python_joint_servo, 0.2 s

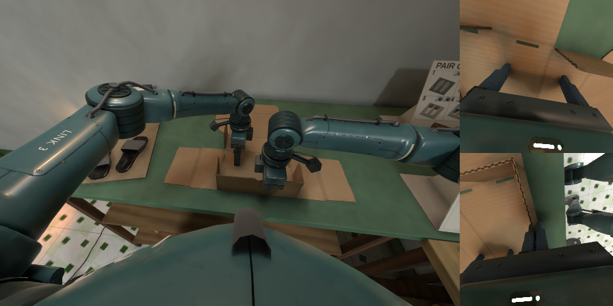R joints 79 31 -91 115 78 -88 -5, 374 -78 61, 1 -1 -100, -100 3 -1, 2. L joints 85 5 -105 60 93 -74 -36, 539 13 15, 0 0 -100, 100 -3 0, 100. Torso joints 411. Base. Head 5 48. Camera 106 7 487, 67 6 -74, 9 -100 0
right.servo_j([1.373, 0.546, -1.581, 2.005, 1.357, -1.544, -0.080])
right.gripper.move(0.002)
left.servo_j([1.482, 0.094, -1.832, 1.055, 1.625, -1.295, -0.636])
left.gripper.move(0.100)
torso.move(0.411)
base.move(0.000, 0.000, 0.000)
head.move(0.088, 0.839)

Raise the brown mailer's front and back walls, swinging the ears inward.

right.servo_j([1.372, 0.542, -1.584, 1.995, 1.350, -1.546, -0.078])
right.gripper.move(0.000)
left.servo_j([1.487, 0.100, -1.831, 1.069, 1.624, -1.298, -0.629])
